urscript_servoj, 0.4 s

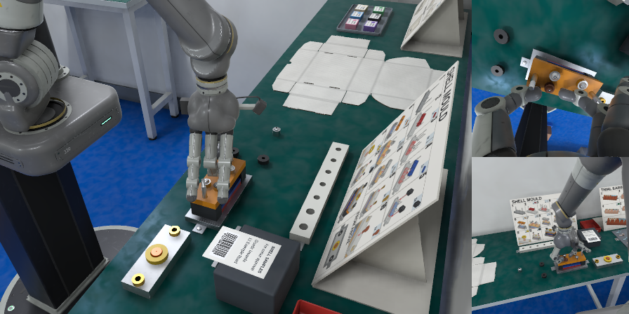R joints -27 13 -12 126 -12 48 71, 462 99 78, 1 -4 -100, 36 -93 4, 28, tips 0 -27 158, 30 125 157, 0 25 160, -30 122 160. Torso joints 668. Camera 870 -525 670, -40 68 -61, 88 47 -5
servoj([-0.4682, 0.2265, -0.2164, 2.1947, -0.2135, 0.8443, 1.2377])
rq_move(208)
set_thumb([0.000, -0.027, 0.158])
set_index([0.030, 0.125, 0.157])
set_middle([0.000, 0.025, 0.160])
set_ring([-0.030, 0.122, 0.160])
set_torso([0.668])

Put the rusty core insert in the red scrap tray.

servoj([-0.4663, 0.2435, -0.2140, 2.2012, -0.1998, 0.8142, 1.2438])
rq_move(225)
set_thumb([0.000, -0.022, 0.158])
set_middle([0.000, 0.020, 0.160])
set_ring([-0.030, 0.125, 0.156])
